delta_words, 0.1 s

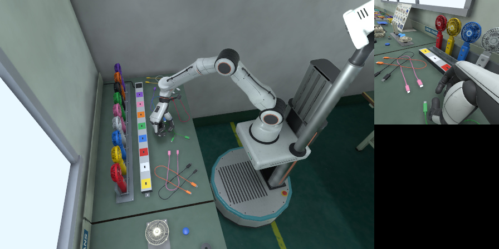R -129 1084 826, 32 89 -33, -72 0 -69, 3, tips 25 49 153, 26 84 155, 9 62 104, -14 57 93, -30 55 84. Base. Camera 1137, -1 77 64, 100 1 0

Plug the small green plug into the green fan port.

R right 7 down 1 away 3 tipaway 1 cw 8 tipleft 1 open 3t499497501i499502501m500500502r500500501l501501500 B500500500
